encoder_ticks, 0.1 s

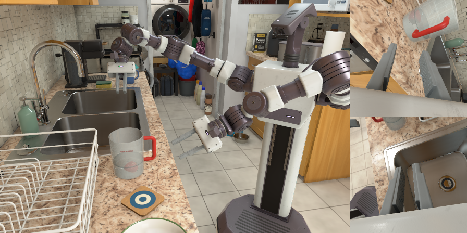R joints 148 65 -135 59 -71 49 -126, 550 -520 167, 57 48 -66, 64 -77 0, 16. L joints 117 0 -126 94 -12 -28 4, 645 -192 60, 67 -62 -41, -27 -72 64, 42. Torso joints 578. Camera 1246 215 491, -76 -52 -39, -56 83 0
3729,2789,512,2719,1241,2609,613,16,3383,2047,617,3115,1914,1727,2098,42,578

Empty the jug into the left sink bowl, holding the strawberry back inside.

3732,2782,488,2692,1232,2640,579,16,3310,2037,603,3072,2037,1642,1744,42,579
